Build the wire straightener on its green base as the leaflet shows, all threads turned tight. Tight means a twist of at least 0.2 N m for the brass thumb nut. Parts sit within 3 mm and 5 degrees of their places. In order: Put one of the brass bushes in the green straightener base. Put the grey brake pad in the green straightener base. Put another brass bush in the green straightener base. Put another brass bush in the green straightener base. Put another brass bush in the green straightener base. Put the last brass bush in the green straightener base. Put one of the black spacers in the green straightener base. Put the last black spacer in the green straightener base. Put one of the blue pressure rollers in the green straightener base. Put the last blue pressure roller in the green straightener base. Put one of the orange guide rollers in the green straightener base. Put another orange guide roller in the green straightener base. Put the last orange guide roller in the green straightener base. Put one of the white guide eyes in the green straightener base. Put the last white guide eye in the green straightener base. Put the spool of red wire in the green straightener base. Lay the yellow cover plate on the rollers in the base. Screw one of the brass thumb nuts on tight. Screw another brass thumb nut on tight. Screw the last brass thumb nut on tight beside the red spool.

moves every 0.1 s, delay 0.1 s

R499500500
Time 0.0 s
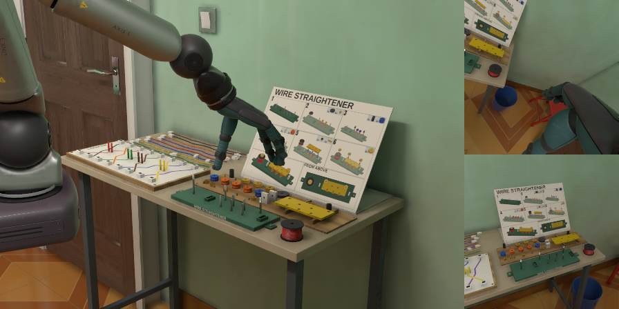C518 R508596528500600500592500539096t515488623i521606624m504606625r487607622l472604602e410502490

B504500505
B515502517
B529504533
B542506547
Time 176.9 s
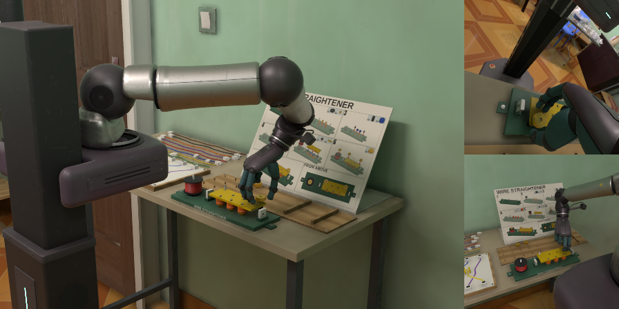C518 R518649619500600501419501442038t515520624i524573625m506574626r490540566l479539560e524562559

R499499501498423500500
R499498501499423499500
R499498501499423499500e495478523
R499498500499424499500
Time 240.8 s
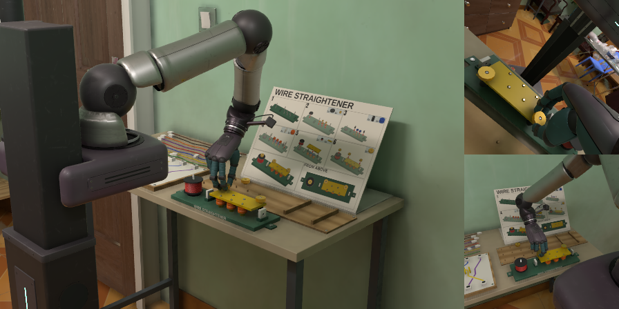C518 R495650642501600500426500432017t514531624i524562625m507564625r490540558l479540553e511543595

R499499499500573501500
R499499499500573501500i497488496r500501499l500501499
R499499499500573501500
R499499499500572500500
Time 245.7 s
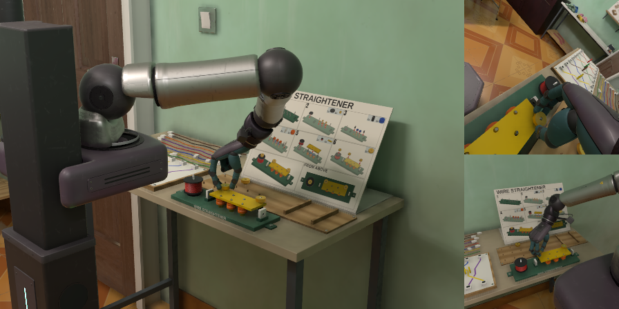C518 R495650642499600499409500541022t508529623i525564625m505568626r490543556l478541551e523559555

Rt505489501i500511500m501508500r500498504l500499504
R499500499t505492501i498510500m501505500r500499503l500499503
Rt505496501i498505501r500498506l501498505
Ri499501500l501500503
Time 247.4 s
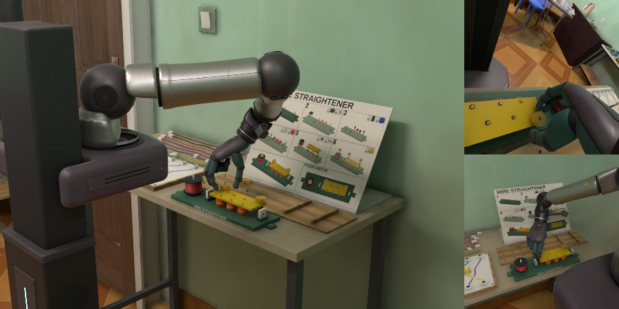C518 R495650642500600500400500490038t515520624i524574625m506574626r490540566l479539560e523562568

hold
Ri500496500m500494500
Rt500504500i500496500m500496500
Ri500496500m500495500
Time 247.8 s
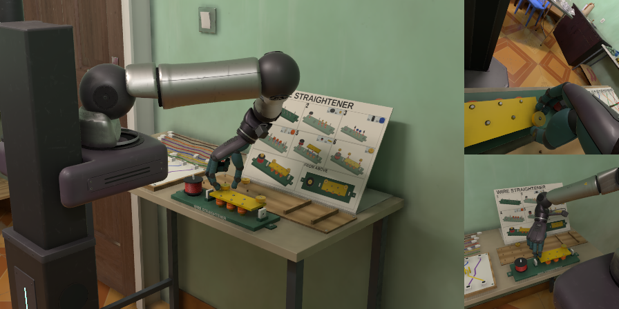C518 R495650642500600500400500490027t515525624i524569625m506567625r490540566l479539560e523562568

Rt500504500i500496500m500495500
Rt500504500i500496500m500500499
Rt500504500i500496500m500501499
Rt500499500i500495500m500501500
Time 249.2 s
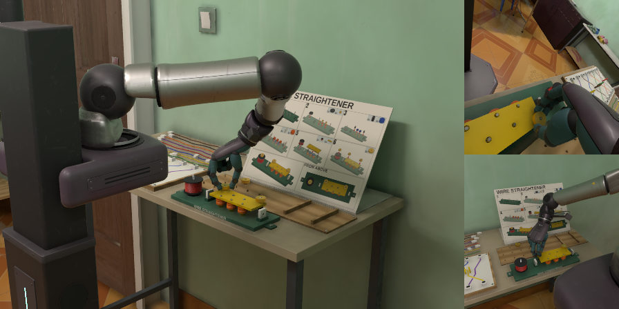C518 R495650641500600499403500524016t510532623i524561625m506565625r490540560l479539554e523560559

Rt510525490r500501497l500501498
Rt511525490m499486494
R500499501500501500500
Rt512525490r500501499l500501499
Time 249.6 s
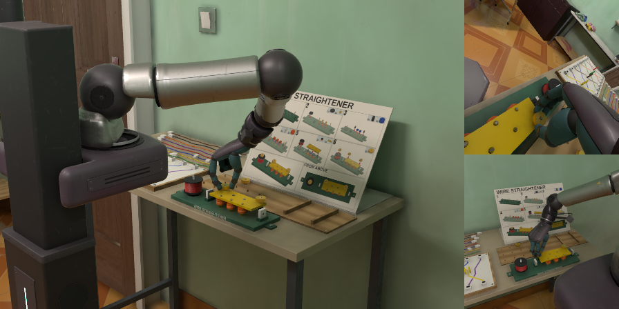C518 R495650641500600500405500531016t509532623i525561625m506565625r490541557l479540552e523560557

R499499501500504500500
R499499501500515500500t513525491r500501499l500501499
R499499501500524500500
R499499501500521500500t514525490r499501499
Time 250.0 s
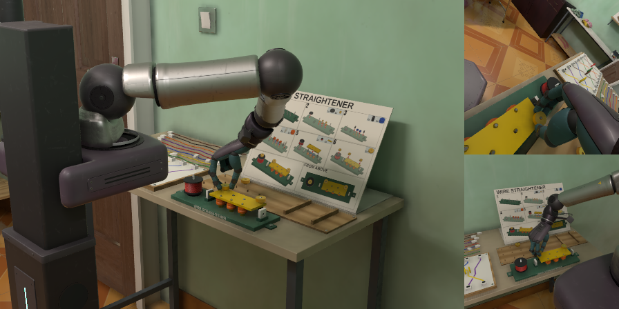C518 R495650641499600499409500542016t509532623i525561625m506565625r490542556l478542551e523558555

hold
Rt516526490i496488495
hold
hold
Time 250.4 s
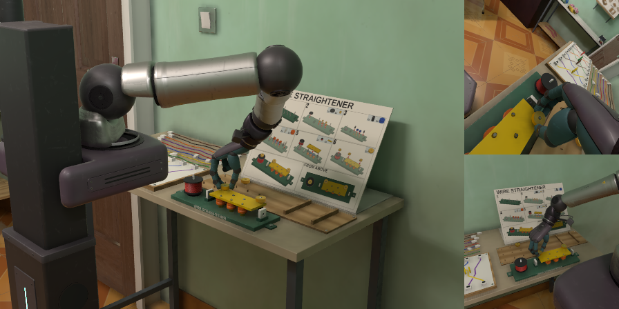C518 R495650642499600500414500551016t510532623i524562625m506564625r489543556l478542551e523557553

Rt516526489i497486495m499488495
hold
R499499499500505499500
R498499499500516499500t517526489
R498499498500524499500
R498499498501522500500
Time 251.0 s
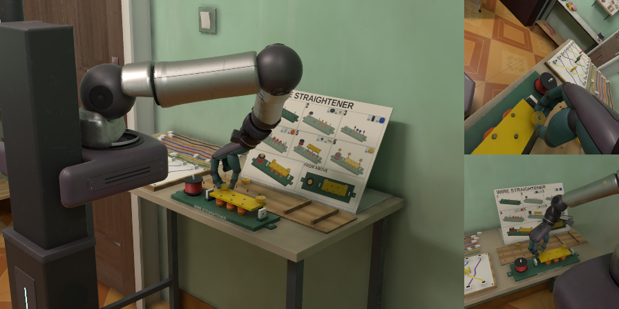C518 R495650642500600500418500558016t510532623i524563625m505562624r489543556l478542551e522554552

Rt518527489i497484494m501491496
hold
R499499499t507525490i497485495
hold
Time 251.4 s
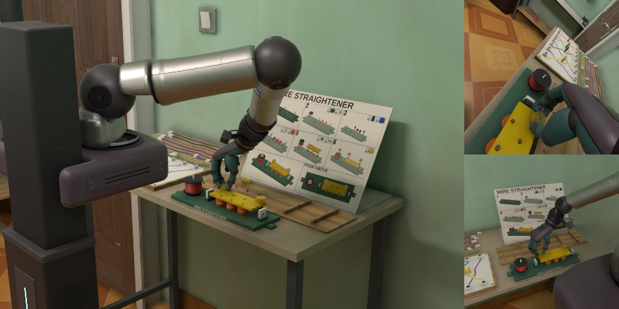C518 R495650642500600500428500569016t521532624i524562625m505563624r489543556l478542551e522552550

Rt504525490
Rt503517494i498490496m500493497
Rt501504499i499498499m500498499
Rt501498500i500502500m500501500
Rt501497500i500504500m500503500
Rt501493500i500507500m500507500r500500501l500500501
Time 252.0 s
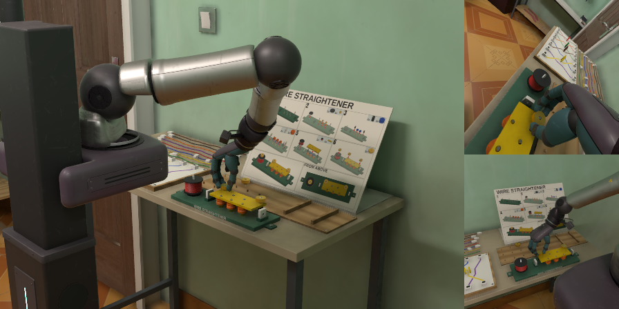C518 R495650642500600500428500570021t520529624i525565625m505565625r489543556l478542551e522552550

Rt498491500i499509500m501510500r500500503l500499504
Rt496493500i499506500r501497505l501497504
Rt496497500m501502500r500498506l501499504
R500498500r500499503
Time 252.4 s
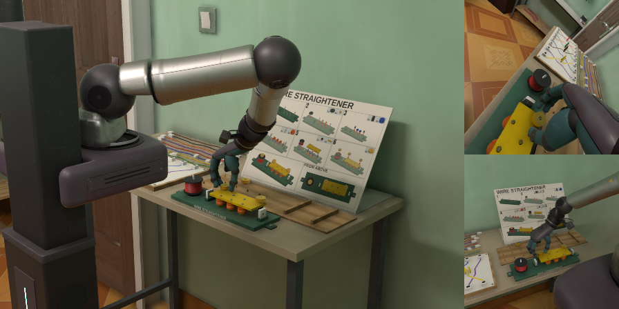C518 R495650642500600500429500570037t517521624i524573625m506574625r490540561l478539555e522552550

R499494500r500500502l500500502
R500489501500494500500m500499500r500500502l500500502
R501487505499478500500t499500500m500499500
R504488511499460500500m500500501r500500502l500500502
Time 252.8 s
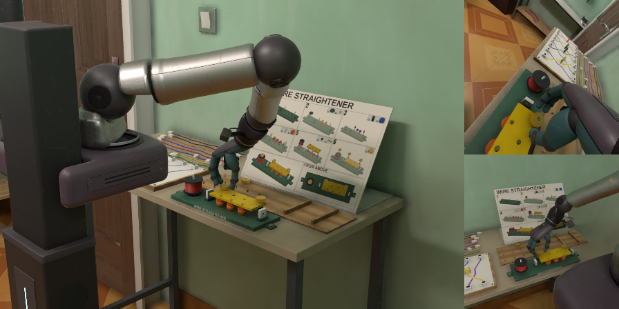C518 R495647642500600500424500565037t516521624i524573625m506573624r490540564l478540557e522552550

R505491516500444500500r500500502
R506493519500435500500r500500502
R507495520500430500500l501500501
R507497520500428500500
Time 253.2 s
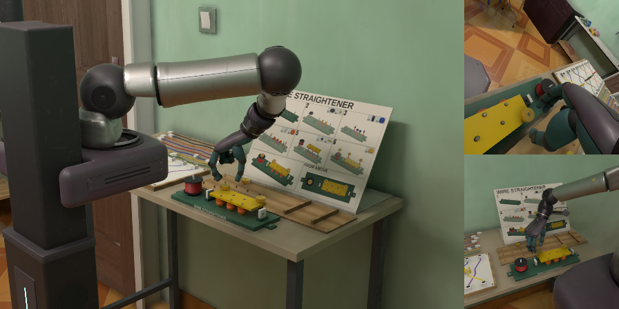C518 R497645648501600500400501506037t515521624i524573625m506573625r490540566l478540559e523560568

R507498521499427500500l501499501
R506499521499426500500
R506500521499426500500
R506500521499426500500
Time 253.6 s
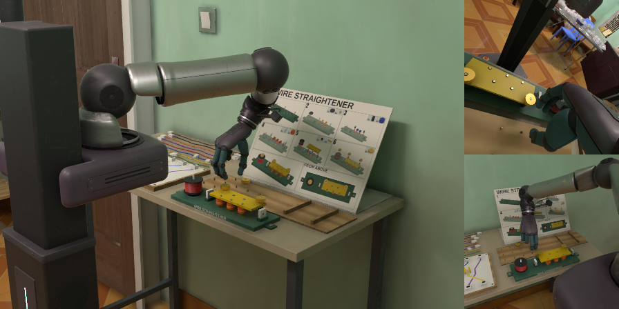C518 R500645654500600501427501432037t515521624i524573625m506573625r490540566l479539560e517563593

R507500521499426499500e468487558
R508500520499426499500e470482547
R508501520499426499500e474479535
R508501520500426499500
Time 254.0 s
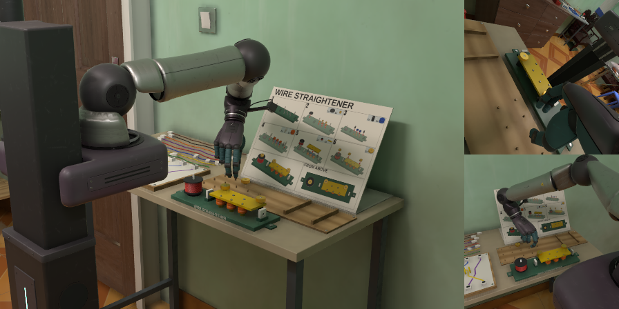C518 R502646661499600500498500400037t515521624i524573625m506573625r490540566l479539560e507559609

R508502521500426499500
R508502521500426499500
R508502520500426499500
R507503520500426499500
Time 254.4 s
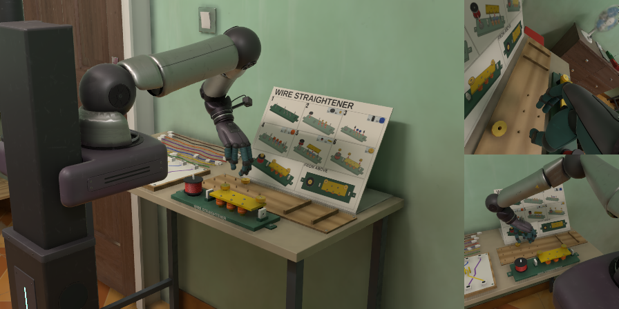C518 R505647668499600500571501429037t515521624i524573625m506573625r490540566l479539560e504552612

R507503520500426499500
R507504520500426499500e511480475
R507505519500426500500e515483468
R506506518501428500500e517487464
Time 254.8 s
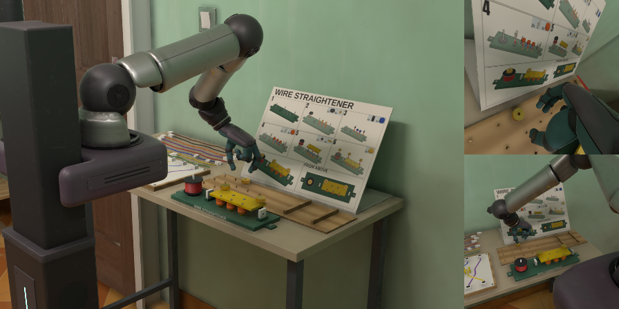C518 R507648675500600499600500502037t515521624i524573625m506573625r490540566l479539560e506545605

R505507516501434500500e517492465
R504507513501445500500
R502505507501464500500
hold
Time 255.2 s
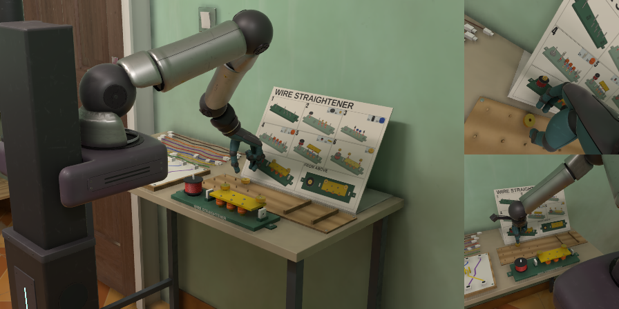C518 R509650680500600499580500560037t515521624i524573625m506573625r490540566l479539560e511543596

hold
R500500499
hold
hold
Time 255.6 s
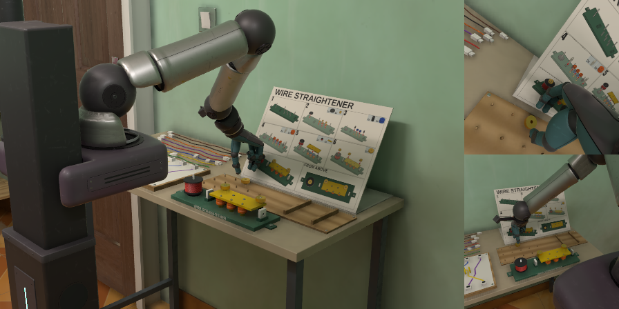C518 R509651680500600500576500565037t515521624i524573625m506573625r490540566l479539560e511543595

R500506499
R500513499
R500518499
R500519499
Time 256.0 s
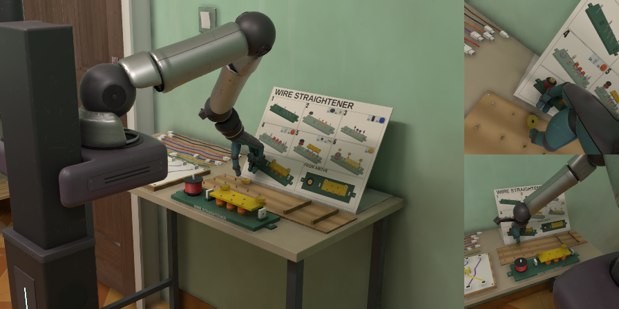C518 R509654680500600500576500565037t515521624i524573625m506573625r490540566l479539560e512545596

R500516498
R500513498
R500508498
hold
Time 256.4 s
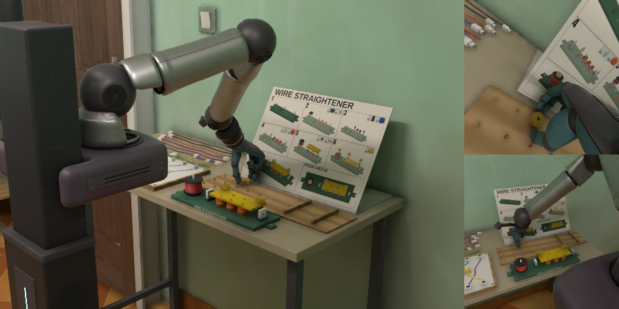C518 R509659680500600500576500565037t515521624i524573625m506573625r490540566l479539560e512548597

R499501499
hold
hold
Rt500504500i500496500m500495500
hold
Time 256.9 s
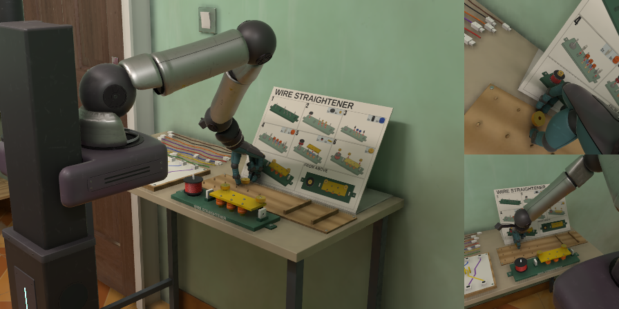C518 R509659680500600500576500565035t515522624i524572625m506572625r490540566l479539560e512548597

Ri500496501m500495500
Rt500503501i500496501m500495500
Ri500495500m500495500
Rt500504500i500493499m500495500
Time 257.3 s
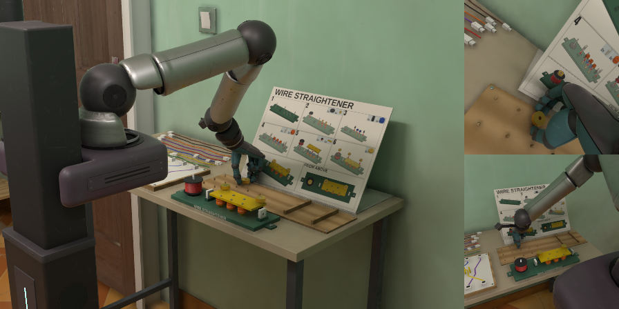C518 R509659680500600500576500565024t515526625i524566626m506565626r490540566l479539560e512548597

Rt500506500i500493500m500494500
Rt500501500m500499500
Rt500505499i500499499m500498499
Rt501511497i499498498m500497498r500500498l500501498
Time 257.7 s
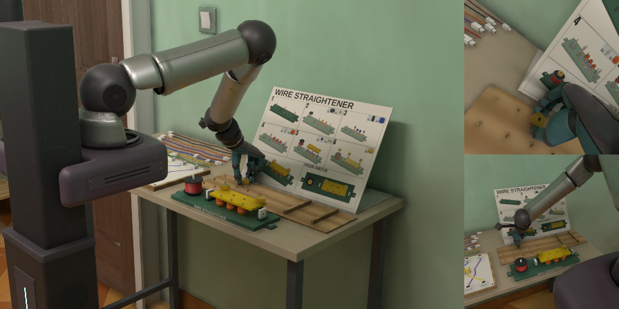C518 R509659680500600500576500565021t515527625i524562626m506563626r490540566l479539560e512548597

Rt501514496i499497498m500495497r500500497l501500497
Rt501512497i499495499r500500497l501500497
R500496499t501512497i499493498m500493497r500500497l501500497
R500492499r500500497
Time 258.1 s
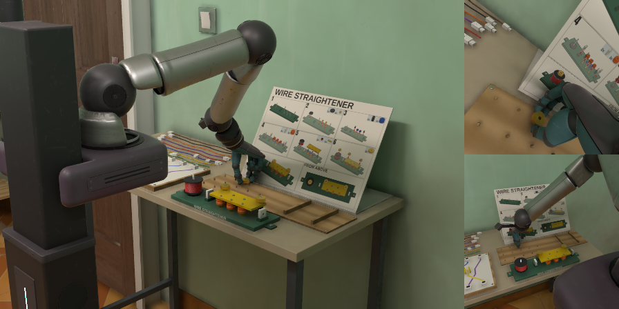C518 R509659680500600500576500565019t515529624i524563626m506563625r490540563l479539556e512548597

R497486497500490500500r500500497l500500498e502490489
R491482494500472500500t501513497i499493498r500500497l500500498e504481478
R486480490500454500500l500500498e503472471
R482482486500442500500t501514496m499492498r500501497l500501498
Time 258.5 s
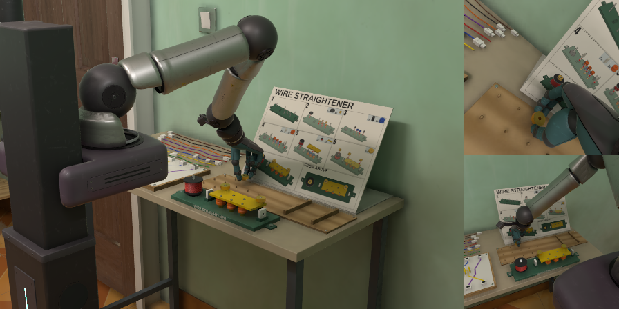C518 R507655679500600500559500581019t515528625i524562625m506563625r490540559l479539554e513543592

R480485484500436501500l500501498
R480487485501435501500
R480486486501435501500
R480485486501434501500r500501499l500501499
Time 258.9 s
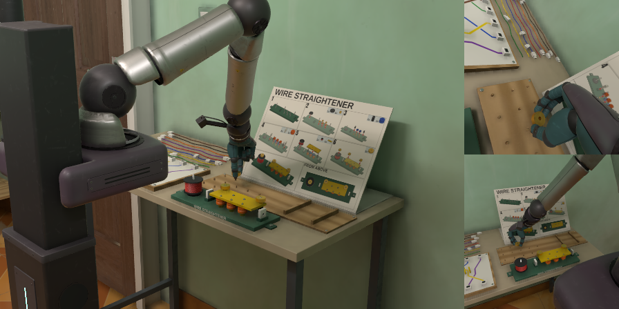C518 R501651675500600500493500600019t515528624i524562625m506562626r490541557l479540552e505528595

R479486483500431501500e470485534
R478488481499429500500e480499529
R478489480499428500500r499502499l500501500e486507528
R478490481499428500500e488513528
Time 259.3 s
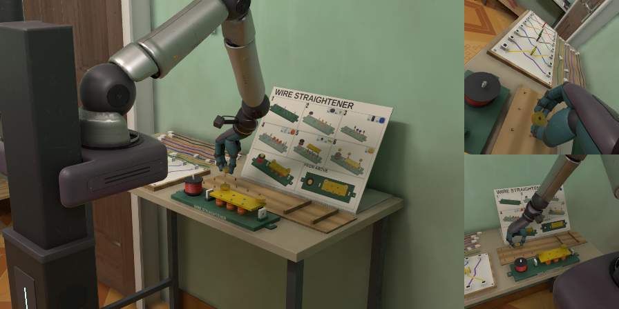C518 R494647670501600501426500568019t515528624i524562625m506562626r490542556l478542551e497525604

R479491481499427500500e487515529
R479492482498427500500
R479492483498427500500
R478492483498428500500
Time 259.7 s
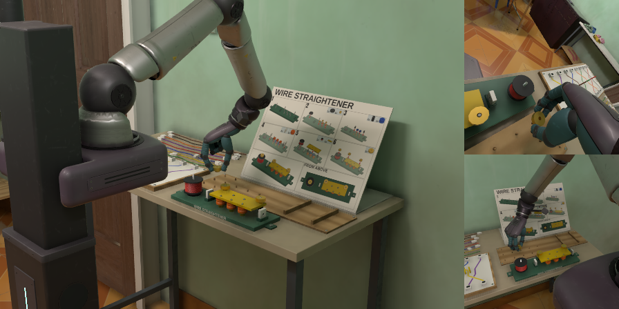C518 R487644665500600501400500495019t515528624i524562625m506562626r490543556l478542551e492529613

R478492483499428500500
R478492484499428500500e467499528
R478493484499427500500e467495524
R478494484499427500500e479496514
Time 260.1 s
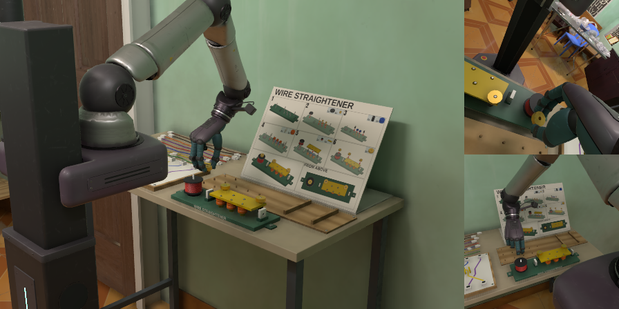C518 R480642659500600501433501426019t515529624i524562625m506562626r490543556l478542551e483529621

R478495485499429500500e495500504
R481498487499435500500e507505498
R484500490500446499500e513509496
R489500494500464499500e512510497
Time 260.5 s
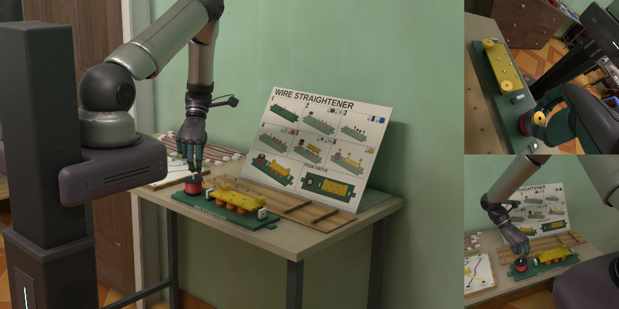C518 R474642655500600500499500400019t515529624i524562625m506562626r490543556l478542551e483529621

Re507506498
R497499499500492500500
hold
hold
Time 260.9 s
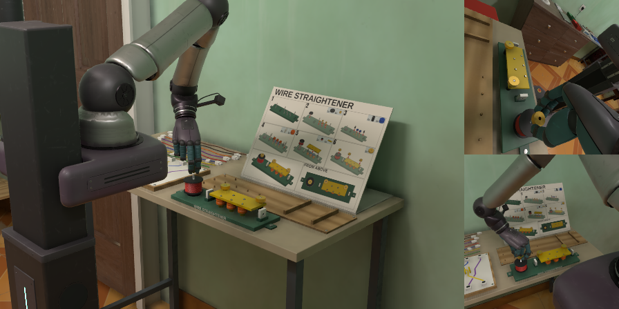C518 R472642654500600500516500401019t515529624i524562625m506562626r490543556l478542551e485531620

hold
R500500498
R501502498
R501504498
R501507498
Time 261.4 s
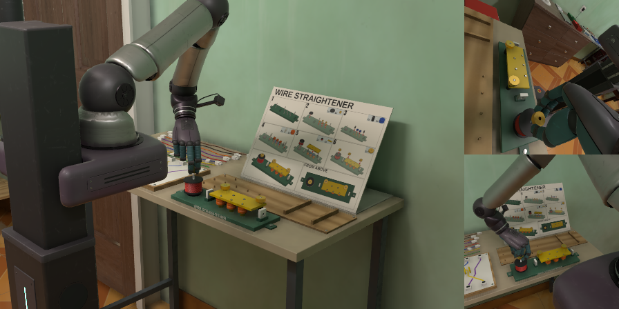C518 R472642654500600499516499401019t515529624i524562625m506562626r490543556l478542551e485531621

R500509498501500500500
R500510498
R500508499
hold
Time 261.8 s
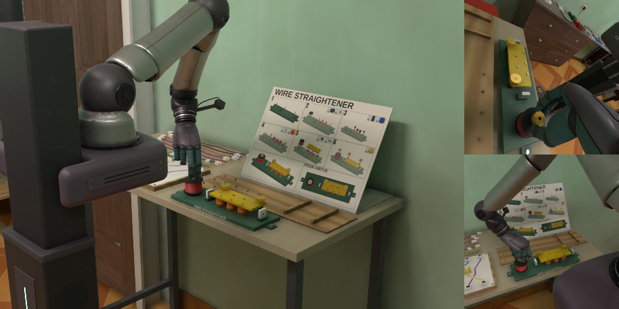C518 R472645654500600500516500401019t515529624i524562625m506562626r490543556l478542551e486533621

hold
hold
R500500499500523500500
R500500499500546500500
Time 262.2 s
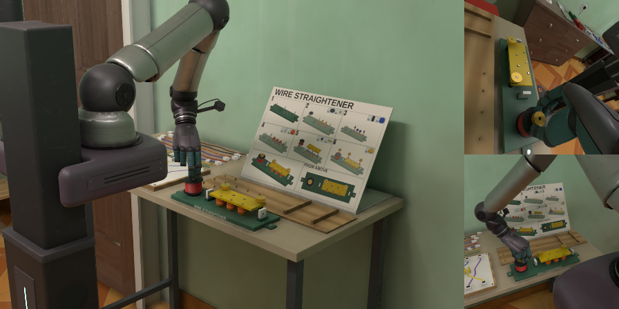C518 R472646654500600500512500401019t515529624i524562625m506562626r490543556l478542551e486534621

R500500499500565500500
R500500499500572500500
R500500499500575500500
R500500499500576500500
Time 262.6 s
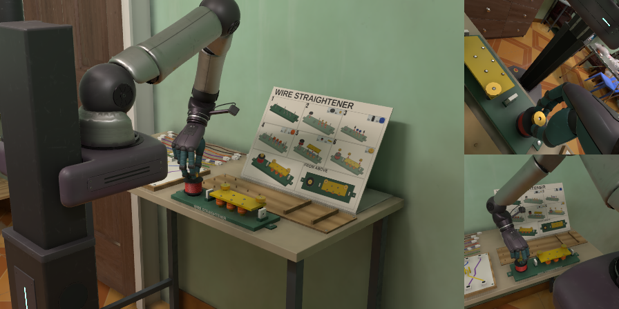C518 R472646654501600500443500418018t515528624i524562625m506562626r490543556l478542551e494535615

R501499499500577501500
R501499499501577501500
R501499499501577501500
R501499499501577500500
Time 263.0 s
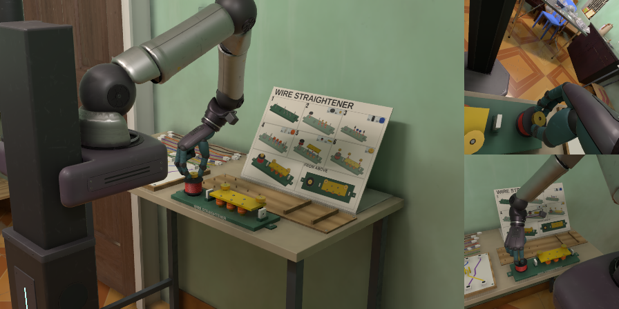C518 R472646654500600500401500487018t515528624i524562625m506562626r490543556l478542551e503531601

R501499499500577500500
R501499499500576500500
R501499499500576500500
R501499499501576500500
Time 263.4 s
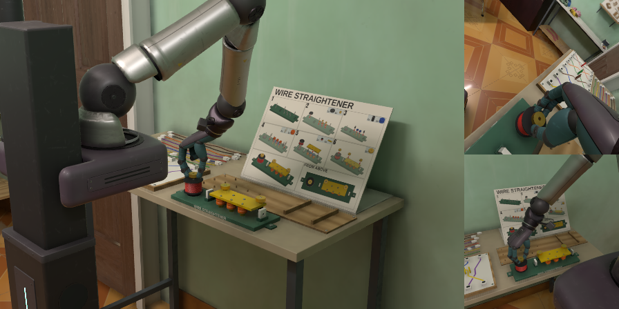C518 R472646654500600499424500565019t515528624i524562625m506562626r490543556l478542551e506524587

R501499498501576500500
R501500498500575500500e519521479
R501499498500575499500
R501499498500575499500
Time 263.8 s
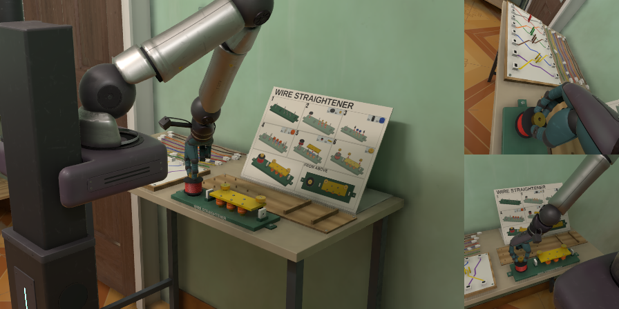C518 R472646654499600500497500600018t515527624i524561625m506561626r490543556l478542551e511528579

R501499497500575499500e506538535
R500499498500575499500
R500499498500576499500e491537559
R499499498499576499500
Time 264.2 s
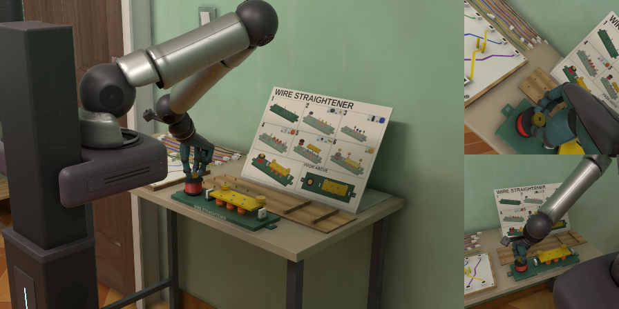C518 R473646654498600501572501570019t515527624i524561625m506561626r490543556l478542551e512539592

R499499498499576498500e485539555
R499499498499575499500
R499499498499575499500
R499499498499575499500e482519533
